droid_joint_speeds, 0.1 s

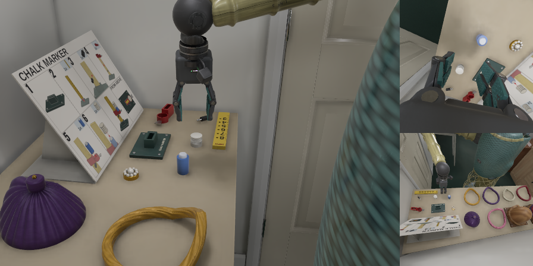R joints 105 20 76 105 95 80 -79, 680 87 149, 11 -5 -99, 30 96 -2, 60. Torso joints 566. Camera -90 351 518, 83 -30 -47, -34 -94 1

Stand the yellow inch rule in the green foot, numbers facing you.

[-0.06, 0.21, -0.16, -0.21, -0.16, -0.09, -0.21, 0.46, 0.000]
